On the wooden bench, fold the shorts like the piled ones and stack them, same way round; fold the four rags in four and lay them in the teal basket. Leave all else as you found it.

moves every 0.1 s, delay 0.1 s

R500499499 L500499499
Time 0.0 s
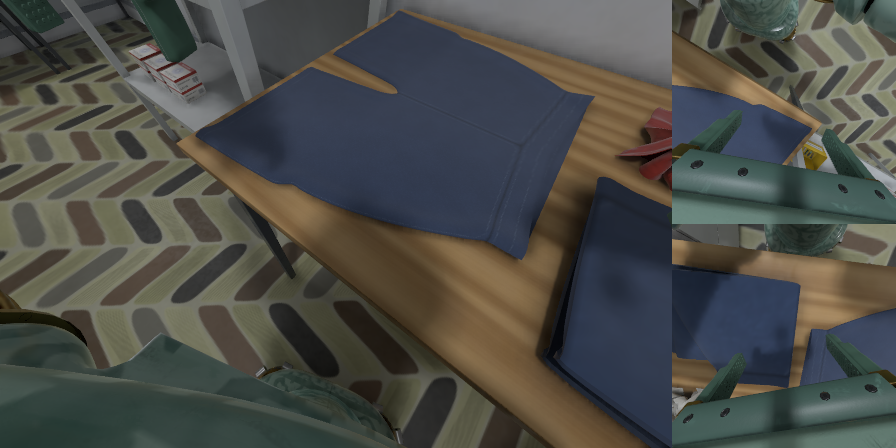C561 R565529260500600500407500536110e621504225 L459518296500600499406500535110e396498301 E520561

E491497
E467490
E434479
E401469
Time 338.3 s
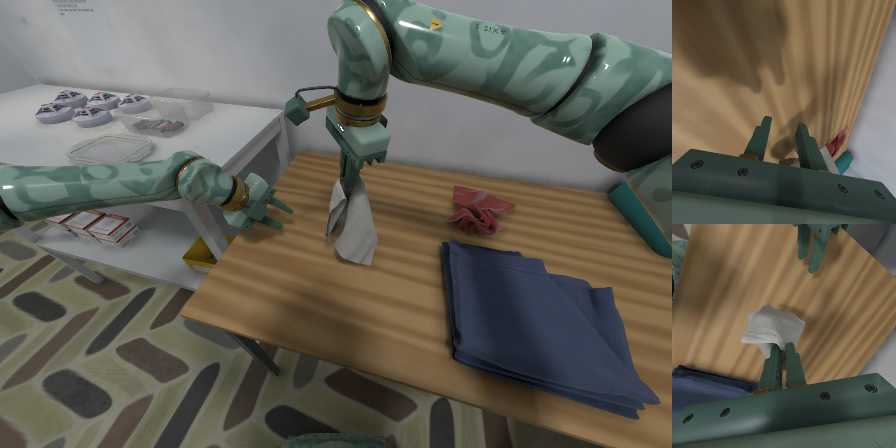C547 R503563336493599515458483589007e574521301 L467600348553578532560438551034e385538284 E500547

hold
hold
hold
hold
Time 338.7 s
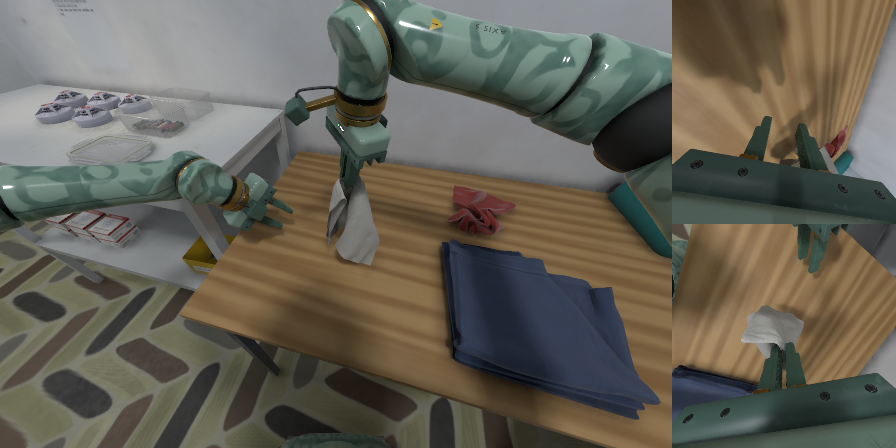C547 R503563336493599515458483589007e574521301 L467600348553578532560438551034e385538284 E500547

hold
hold
hold
hold
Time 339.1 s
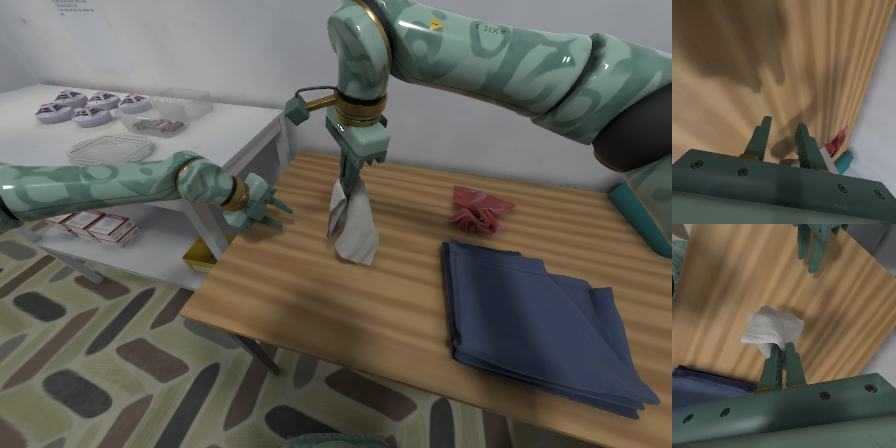C547 R503563336493599515458483589007e574521301 L467600348553578532560438551034e385538284 E500547

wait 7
R503497499501504501500
R505494499501509501500
R509492499500514502500
R511490499500517502500
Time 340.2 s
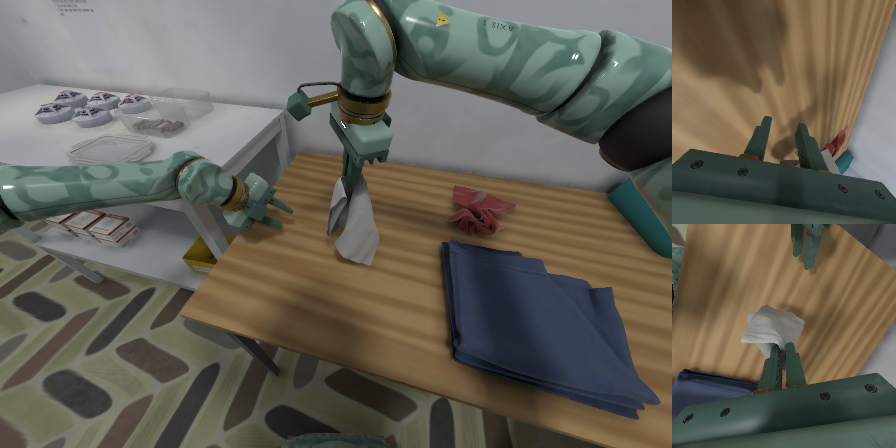C547 R505561336493598517466482592007e575521300 L467600348553578532560438551034e385538284 E500547

R512489499500518502500
R513489500500519503500
R514490500500519503500
R514491500500519502500
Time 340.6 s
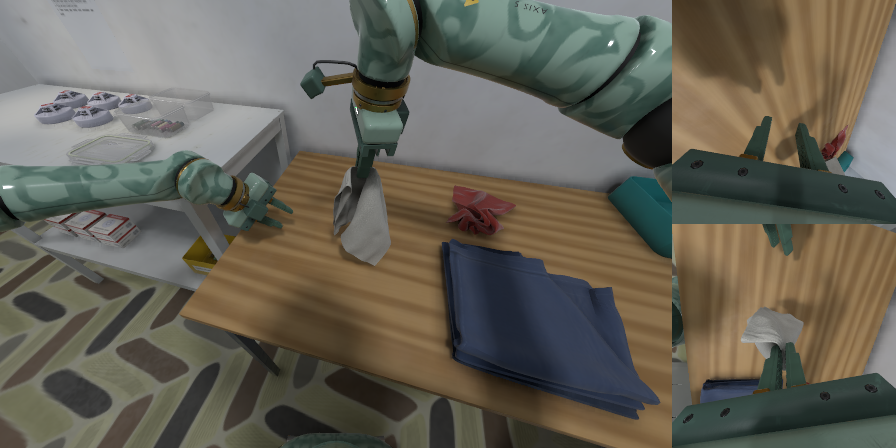C547 R510557336494598518494481598007e579519299 L467600348553578532560438551034e385538284 E500547

R514491500500519502500e508502498
R514491500500518502500e509500497
R516492500500518502500e510498496
R516492500500518502500
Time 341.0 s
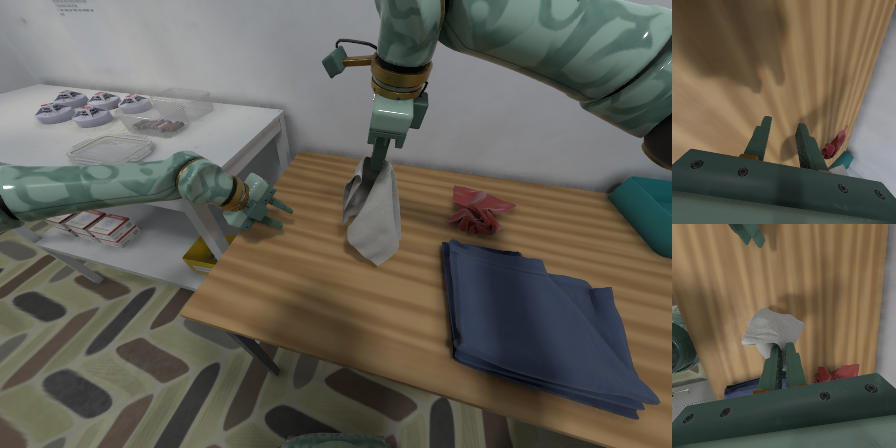C547 R517553336496598520523482596007e583519298 L467600348553578532560438551034e385538284 E500547

R516492500501519503500
R517493501501519503500
R517494501501518503500
R518494501501518503500
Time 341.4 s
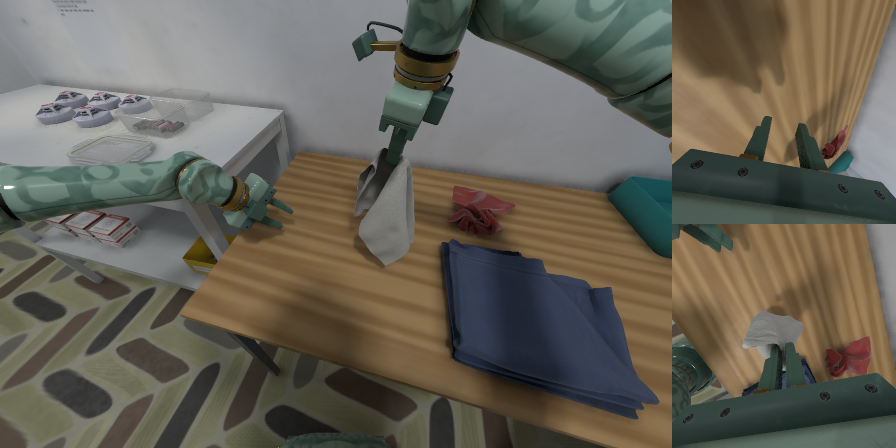C547 R524551337498598521549483585007e587519296 L467600348553578532560438551034e385538284 E500547

R519494501501518504500
R519494501502518504500
R520495502502518504500
R521494503502518504500
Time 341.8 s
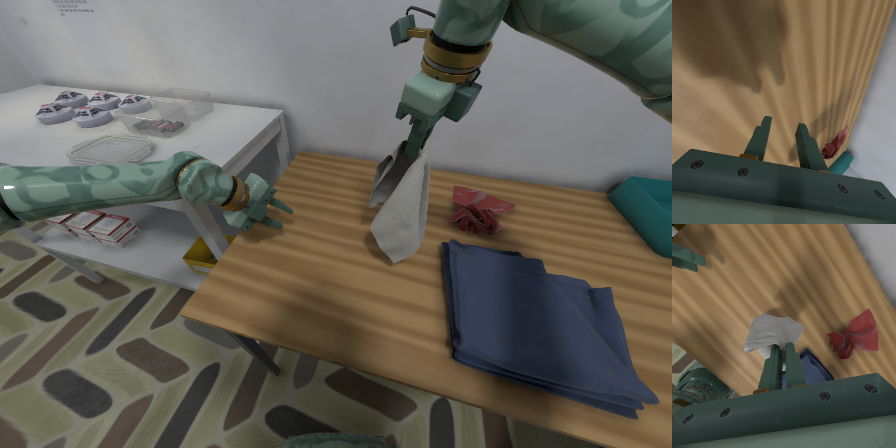C547 R532548338498597524572485568007e593519293 L466600348553578532560438551034e385538284 E500547

R521495503502518504500
R522495502502519504500
R523495502502518504500
R523495503502518504495
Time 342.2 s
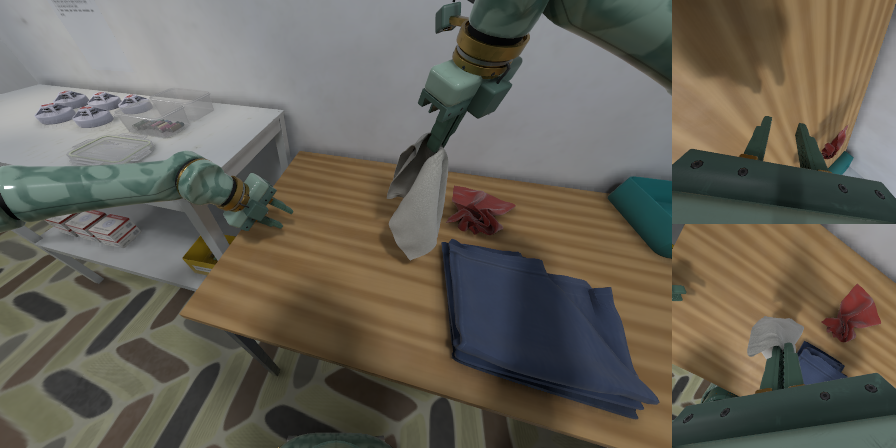C547 R542546339499596527589488544003e600520290 L467600348553578532560438551034e385538284 E500547

R523496503502518504500
R524496503502518504500e512506493
R524497503501518504500
R524497503502519504500
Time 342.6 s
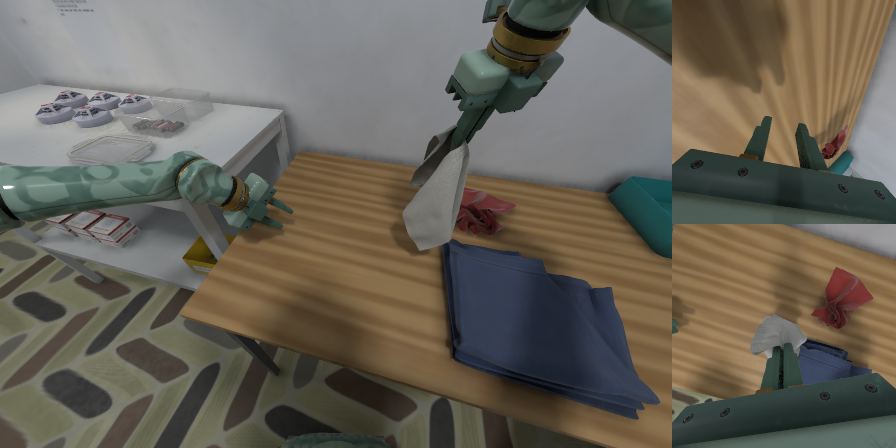C547 R552545341501595530598494518002e605522287 L467600348553578532560438551034e385538284 E500547

R524497502503518504500
R524498502503518504500
R524499502503518504500e513503489
R524498502504518505500e514502487
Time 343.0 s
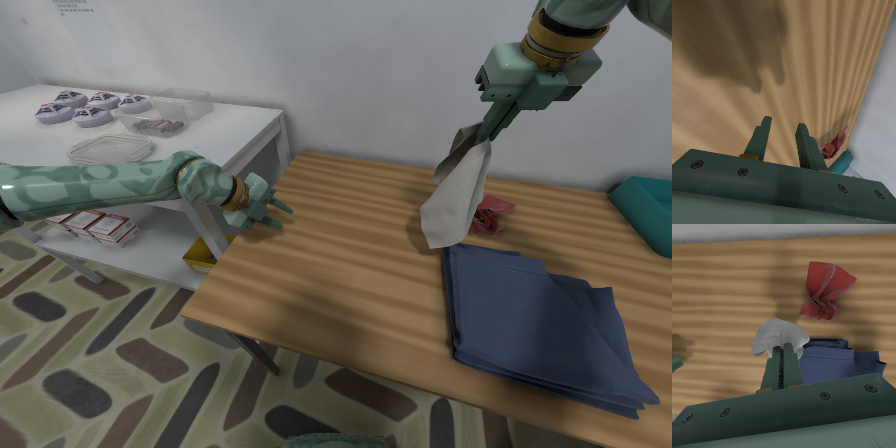C547 R563544342503595533600500490002e610524283 L466600348553578532560438551034e385538284 E500547

R525498502505518505500e513504488
R525498502505517504500e511503489
R525499503504517504500e511505489
R526498503504518505500
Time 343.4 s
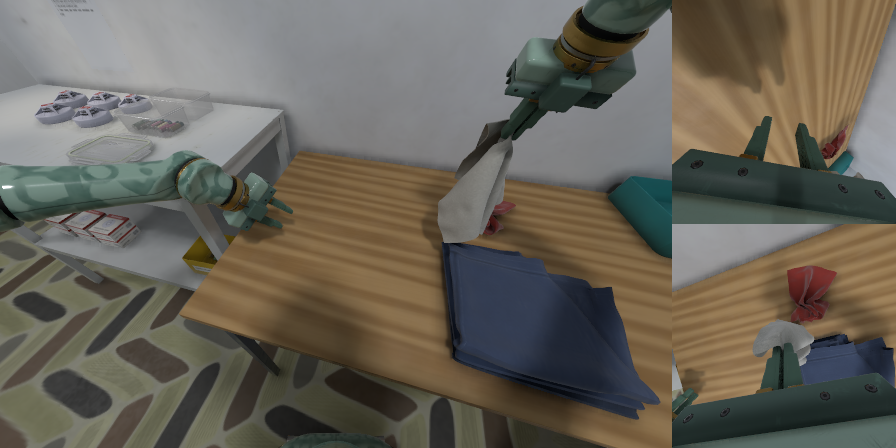C547 R574543343506592538593508465002e616525278 L466600348553578532560438551034e385538284 E500547

R527498503504518505500
R527498502505518505500
R527499501505518505500
R528499501504518505500e509501488
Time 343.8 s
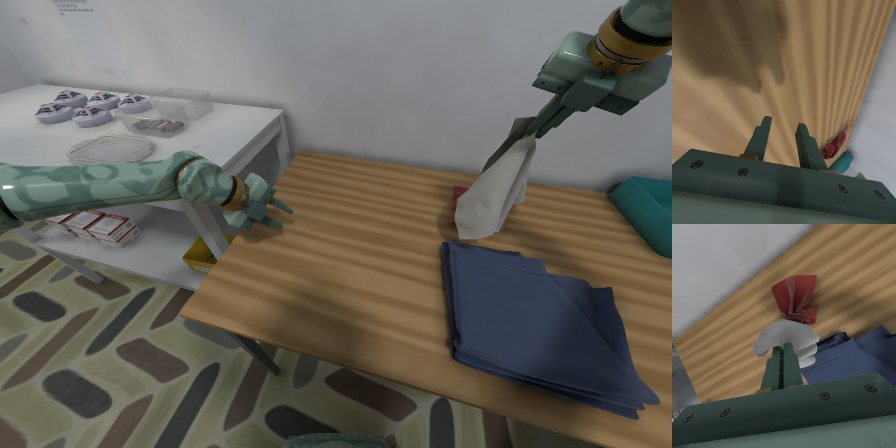C547 R587543345510590542577520439002e621528272 L467600348553578532560438551034e385538284 E500547

R528499502504518504500e508498488
R528499501505518504500e507502490
R529499500505517505500
R530499500506517505500
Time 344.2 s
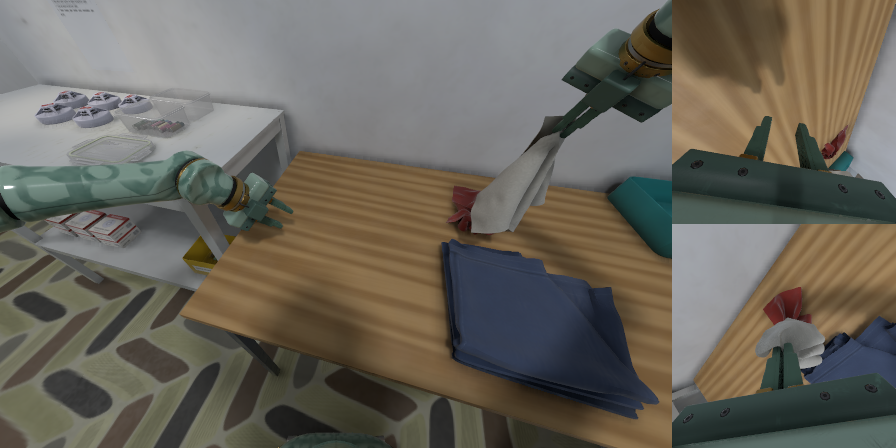C547 R598543346515589544559528424002e624529268 L467600349553578532560438551034e385538284 E500547

R531499501507517505500
R531500501508516505500
R533501500508516505500
R534501500509516504500
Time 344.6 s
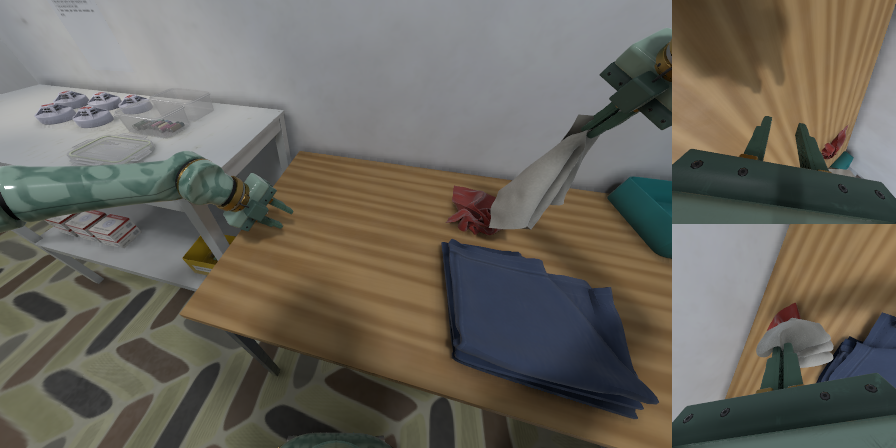C547 R612544346519585549536540416002e628532263 L467600348553578532560438551034e385538284 E500547

R535500500509517504500
R535501499508516505500
R535501498508516505500
R535501498509516505500
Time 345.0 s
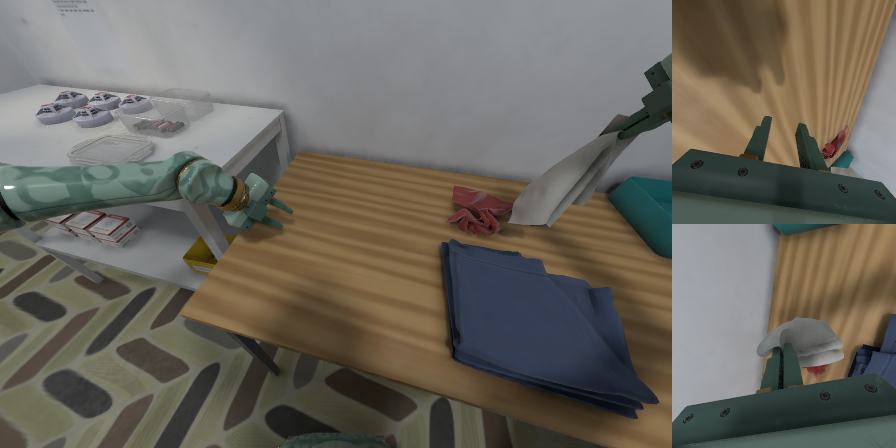C547 R627544346526581553512552415002e631535257 L467600348553578532560438551034e385538284 E500547

R536502497509517505500
R536502495509516504500
R535501493509516504500
R534501492509516504500
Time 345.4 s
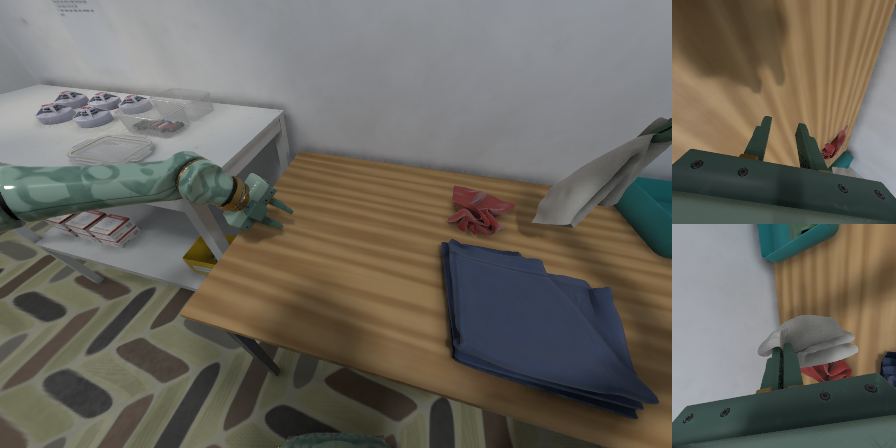C547 R645546344535575556484564425002e634537249 L466600348553578532560438551034e385538284 E500547

R534501491509516503500
R534501490509516502500
R534501490510516501500
R535501490510517501500
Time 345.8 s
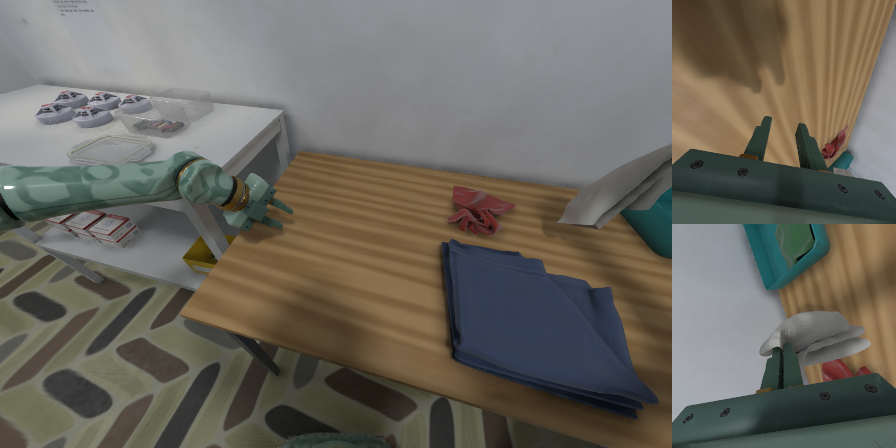C547 R658546341545569556467571438002e635538245 L466600348553578532560438551034e385538284 E500547

R535501490509516502500
R536502490510516502500
R536502490510517501500
R537501489510517501500
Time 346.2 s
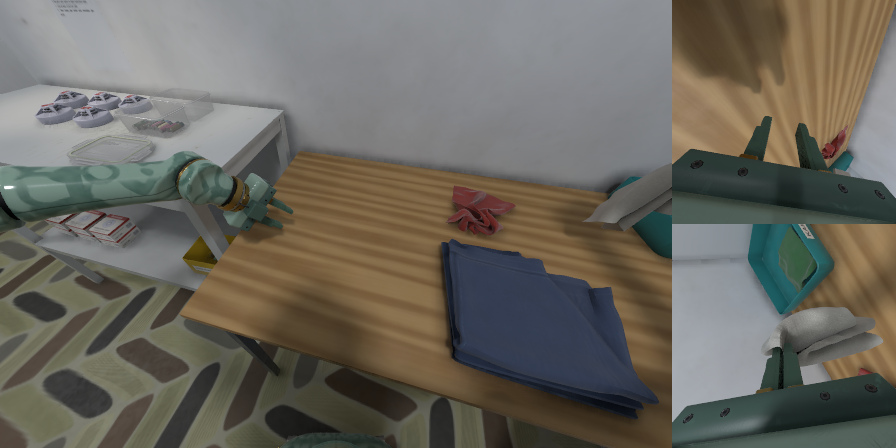C547 R674547337557563553452578460002e636538240 L466600348553578532560438551034e385538284 E500547

R537501490509516501500
R536501490509516501500
R529501491508513501500
R520500494506509501500
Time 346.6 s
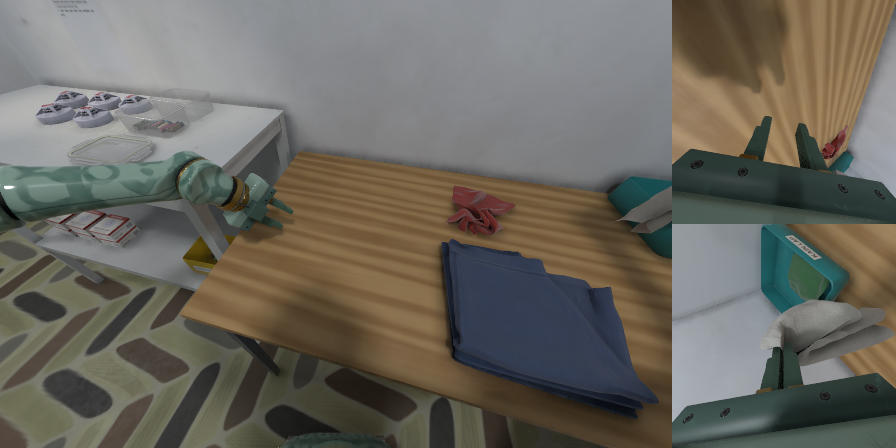C547 R689548333568557546443581483002e636539240 L466600348553578532560438551034e385538284 E500547

R511499496503505500500
hold
hold
hold
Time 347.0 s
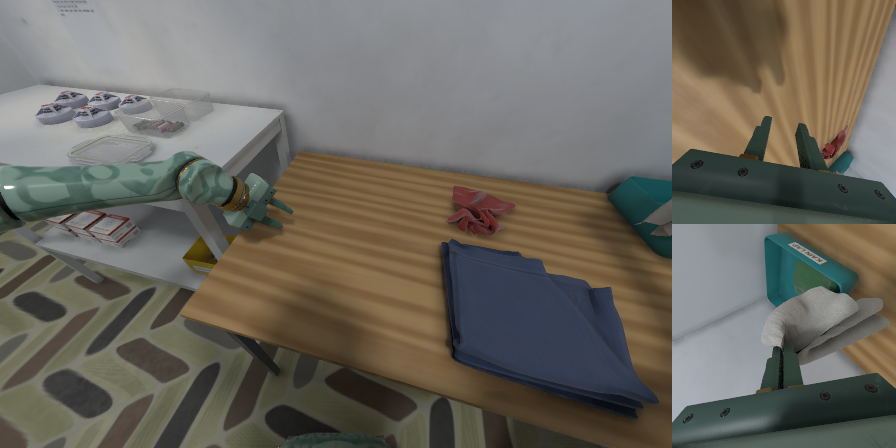C547 R694549332570556544442581490002e636539241 L466600348553578532560438551034e385538284 E500547

hold
hold
R499499500
hold
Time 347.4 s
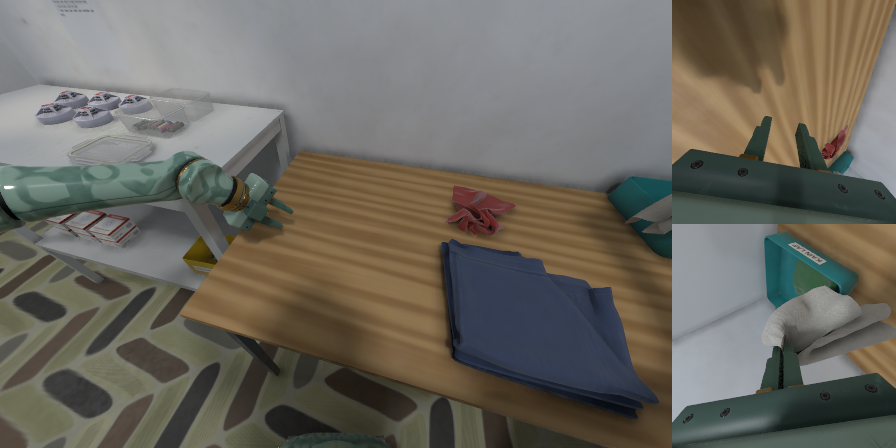C547 R694549332570556544442581489002e636539241 L466600348553578532560438551034e385538284 E500547

hold
hold
R500500500 B500498501
B501489503
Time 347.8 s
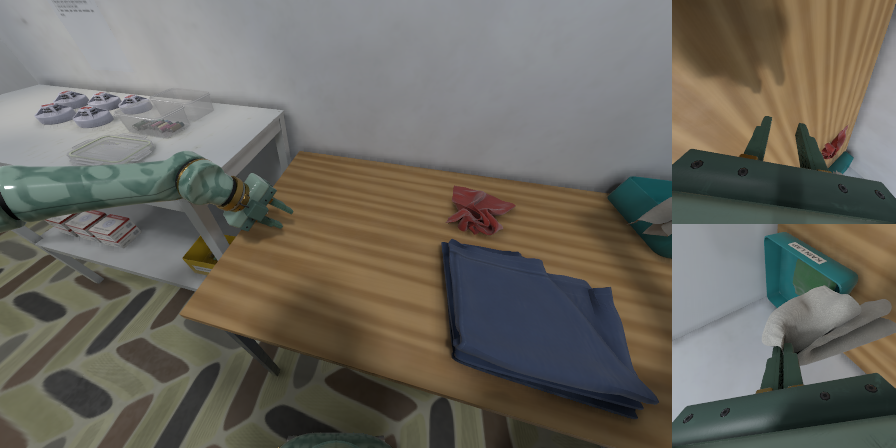C547 R693548332570556544442581489002e636539241 L467600348553578532560438551034e385538284 E500547

B503477507
R503502500500500501500 B504465510
B505455512
R501500499 B506448514
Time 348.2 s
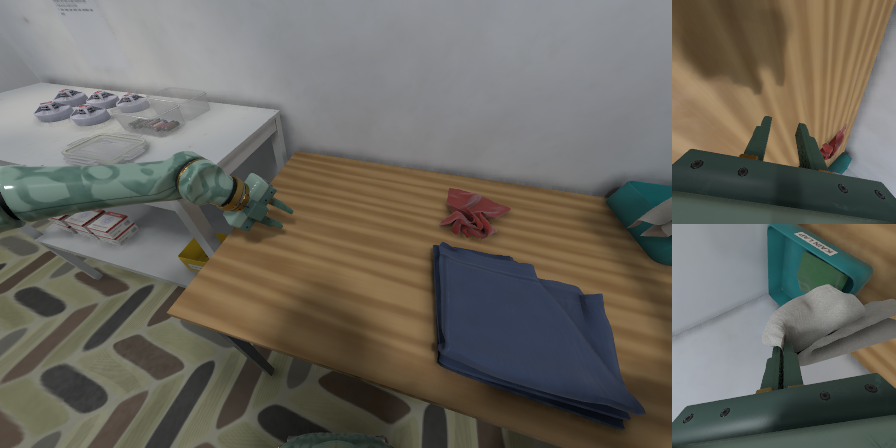C547 R693548332570556544442581489002e634539240 L467600348553578532560438551034e384538285 E500547

B507446516
B507447516
B506450514
B505457512
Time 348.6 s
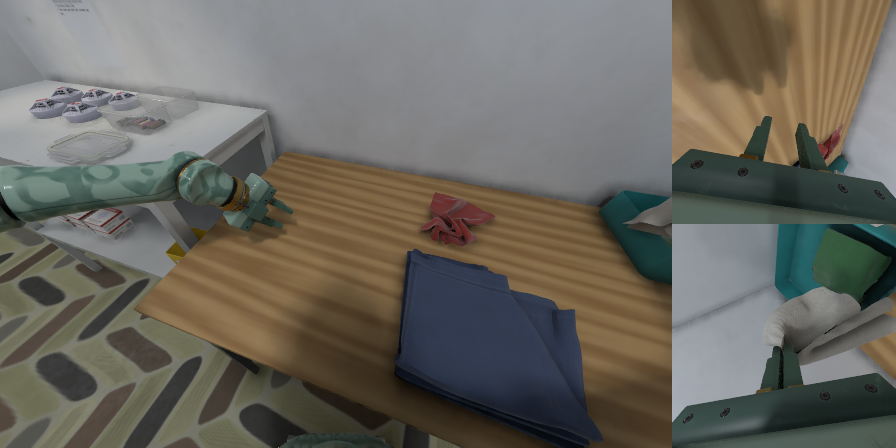C547 R693549332570556544442581489002e635539241 L466600348553579532560439551034e385538284 E500547

B504468509
B502481505
hold
hold
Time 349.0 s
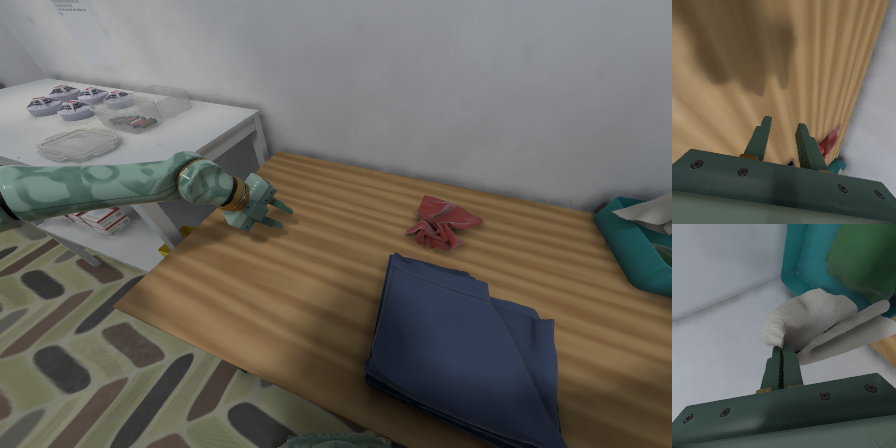C547 R693549332570556544442581489002e635539241 L466600348553579532560439551034e385538284 E500547

hold
hold
hold
hold
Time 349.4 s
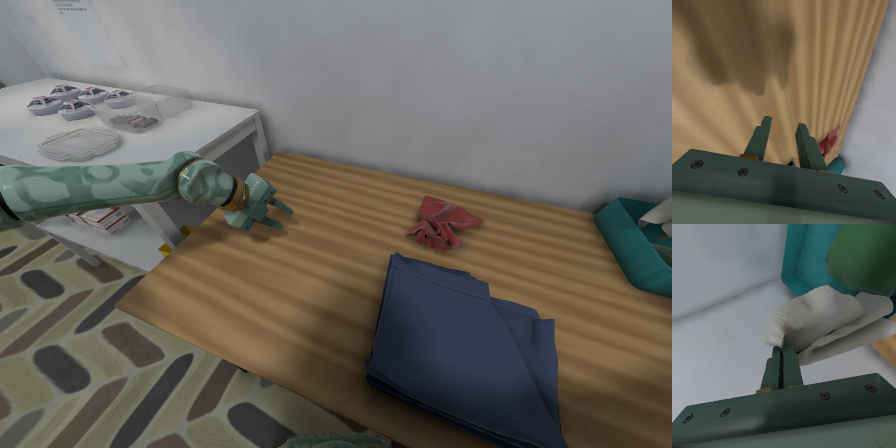C547 R693549332570556544442581489002e635539241 L466600348553579532560438551034e385538284 E500547

hold
hold
hold
E499500
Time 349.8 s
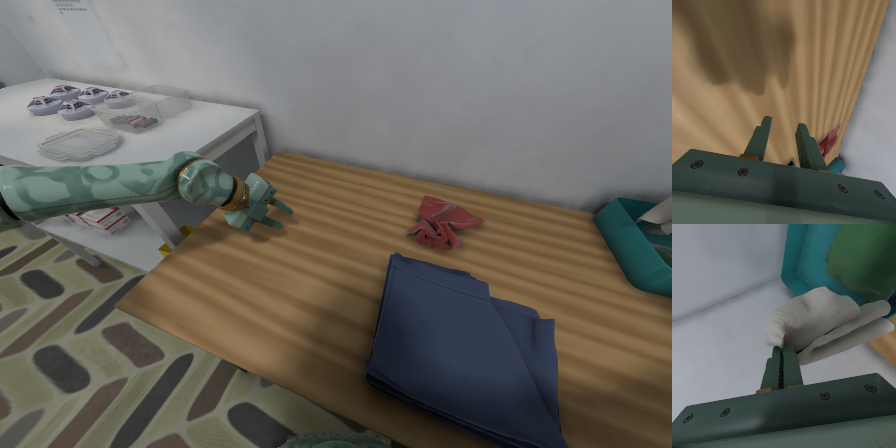C547 R693549332570556544442581489002e636539241 L466600348553578532560438551034e385538284 E500547

E487499
E461497
E427493
E396490
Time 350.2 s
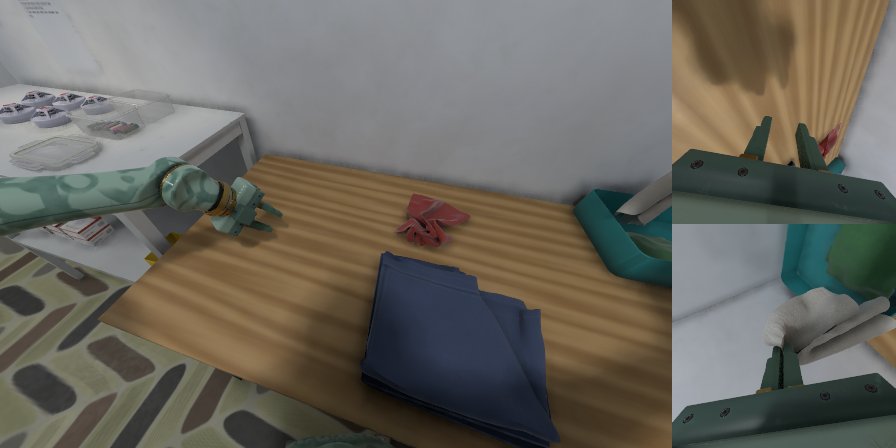C547 R683549349566556550443581484002e634539253 L456600345550578537555438556034e381538274 E495547

E375488
E369488
E378488
E401490
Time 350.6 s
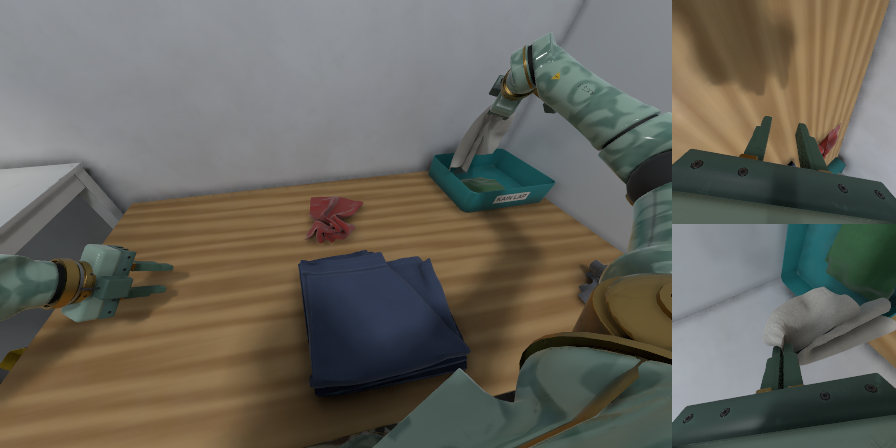C543 R586550431527556578462581455002e598541324 L399601301521578558515438577034e376539200 E461543

E435494
hold
hold
hold
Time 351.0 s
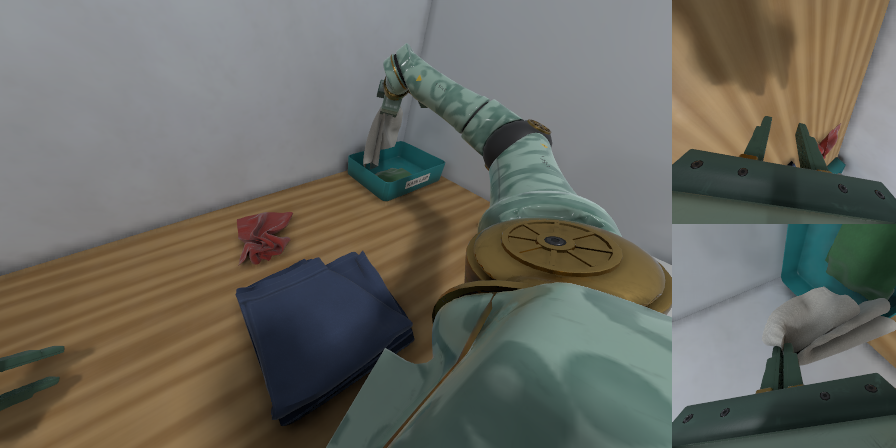C542 R540550445509556582472581448002e575541343 L386602278507578562497438579034e385539174 E449542

hold
hold
hold
hold
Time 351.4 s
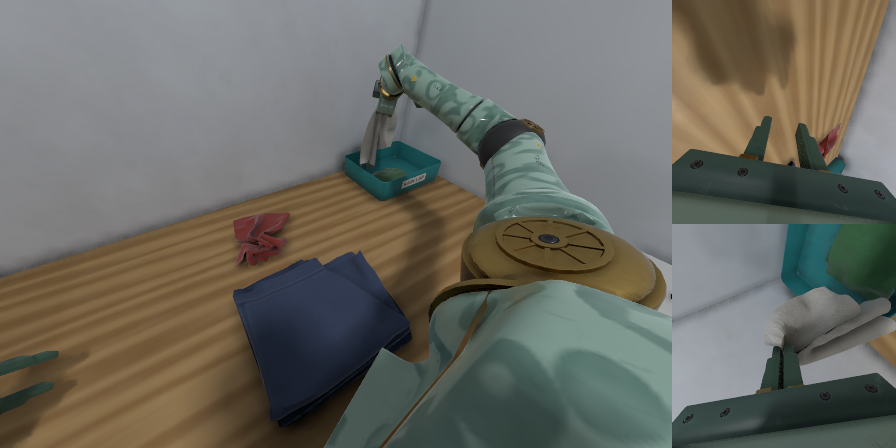C542 R538550445508556582473581448002e574541344 L385602277507578562497438579034e386539173 E448542

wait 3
R498492493500498499500 L501496500500500498500
R495484486499495498500 L503492500500500495500
R491476478498492497500 L504487499501499492500
R487470472498490497500 L505485499501499490500
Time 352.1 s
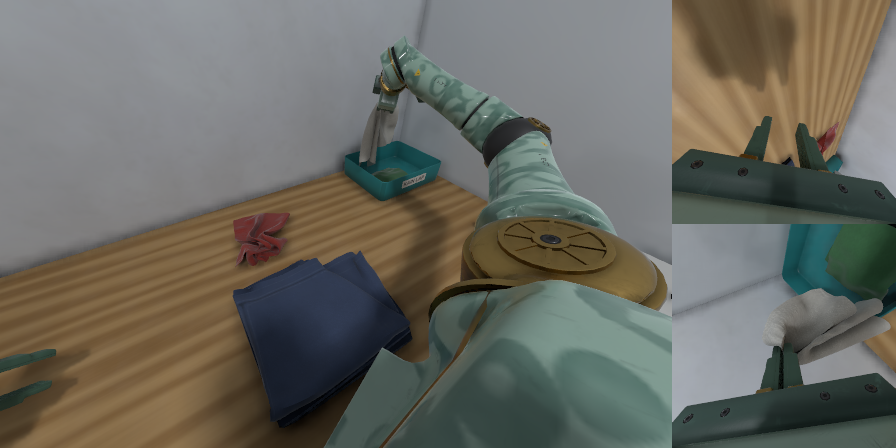C542 R536546441505557582477581446002e576540343 L386600277511578562494439579034e386539173 E448542

R486467469498489496500 L504484500501499489500
R485469469498489496500 L504484500501499489500
R484470470498489496500 L505483500500499489500
R482471470498489495500 L505483500500499488500
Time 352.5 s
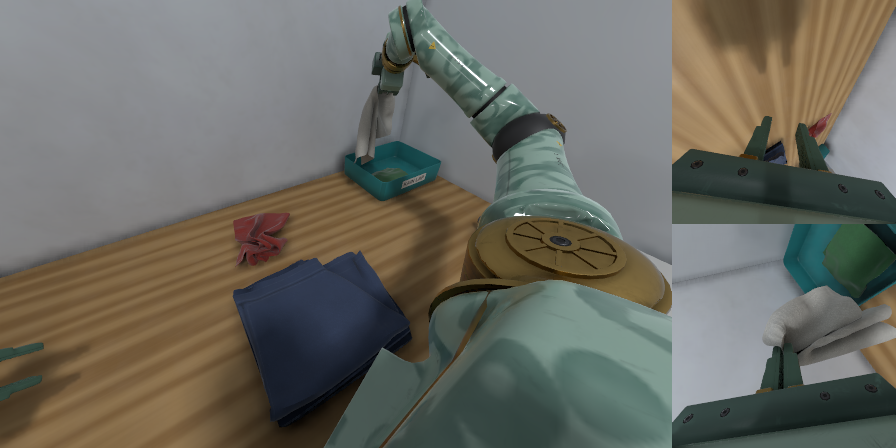C542 R530533428495559581491580441002e578538342 L388593277522574563482440578034e386540172 E448542

R481473469498489496500 L504484500501498488500
R480475469498489497500 L504485500501498489500
R479475470499490498500 L504484500501499490500
R477476470499491499500 L504484499501499490500
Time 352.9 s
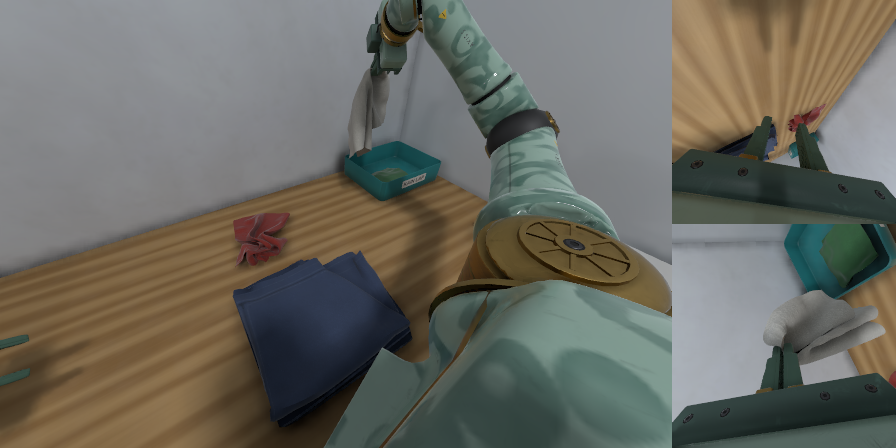C542 R521521415485561578506579439002e576537343 L390586277533569564470443577034e386540171 E448542

R475476469499492499500 L503484499501499489500
R475477469499492500500 L503484499500499490500
R474477469499491500500 L503483500500499490500
R473479470499491500500 L503483500501499490500
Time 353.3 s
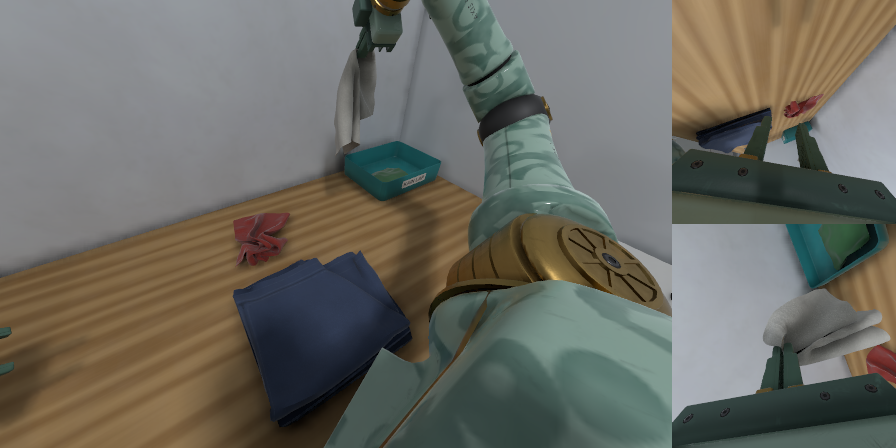C542 R511511402476562575514578439002e571531345 L391579277542563565460448576034e386541171 E448542

R472479469499492500500e487480501 L504484499501499489500
R472480469499492500500e489476499 L503484499501499490500
R472481468499491500500e489476498 L503484499501499490500
R472483468499491500500e489476497 L504485499501499490500
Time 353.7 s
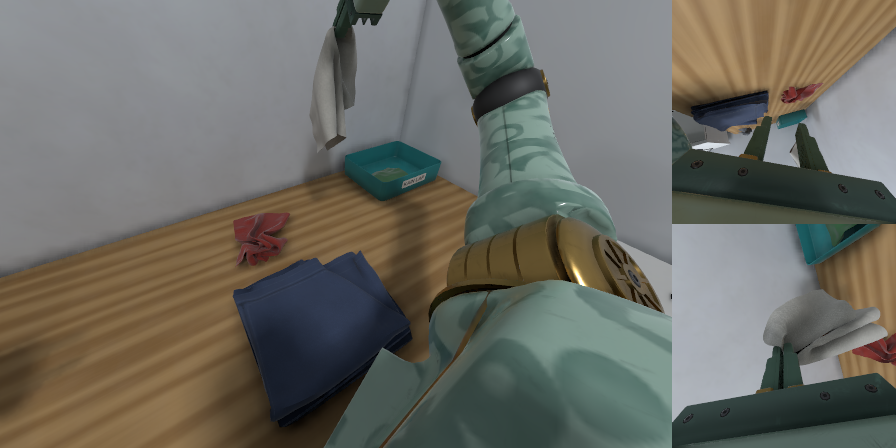C542 R498502388467563570522577441002e565523346 L392572277550555567452454574034e386541171 E448542

R471484469500491500500e488478497 L503486500500499490500
R470484468500492500500 L503485500501499489500
R471486468499492500500 L504486499501499489500
R472488468499491500500 L504488499501499490500
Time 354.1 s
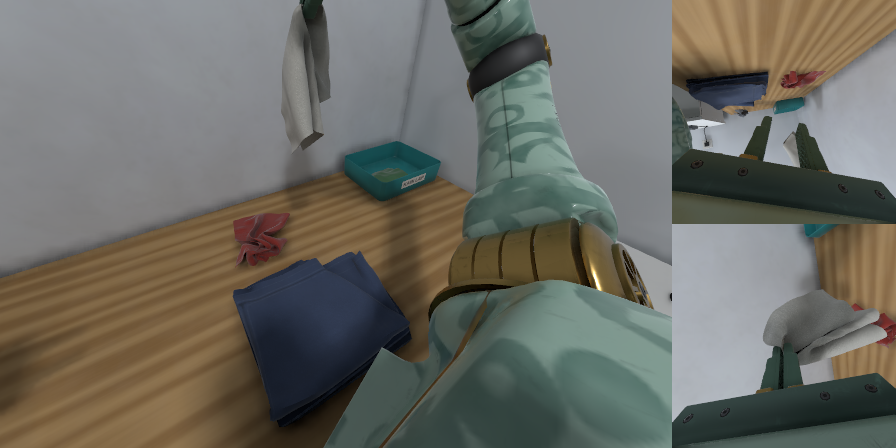C542 R485495374459564566529577443002e559513345 L394566277558545568444462573034e386542171 E448542

R472489467500492500500 L504487500501499490500
R472491467500493499500 L504488499500499491500
R471491467500494499500 L505489499500499491500
R471491467500494500500e480481492 L506489499501499491500
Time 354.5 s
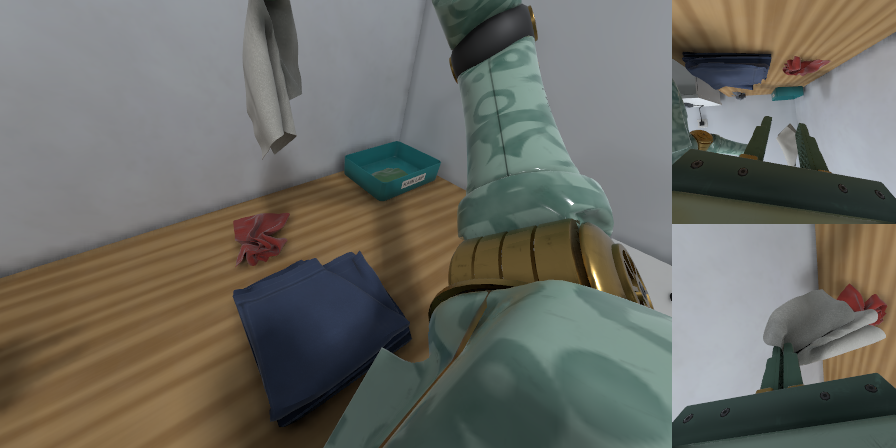C542 R473491360453564560537576447002e550507344 L395561277562536569437470572034e386543171 E448542

R471492466500494500500e480480490 L506489499501499490500
R472492466500494499500 L506489499501499490500
R472492466500494499500 L506489500501499491500
R471493466500495500500 L506490500501499491500
